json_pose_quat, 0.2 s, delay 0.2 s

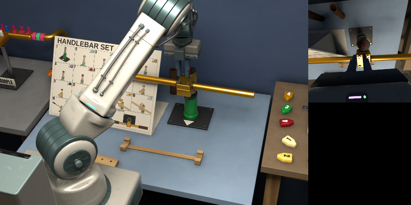R 614 -120 1004, 0 -1 -100, 2 -100 1, 17. Base. Camera -553 -461 1860, 73 28 -63, 31 -95 -6
{"arm": {"position": [0.614, -0.120, 1.004], "rotation": [0.004, 1.000, 0.008, 0.001], "gripper": 0.017}, "base": [0.000, 0.000, 0.000]}

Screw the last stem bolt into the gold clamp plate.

{"arm": {"position": [0.613, -0.118, 1.004], "gripper": 0.000}}
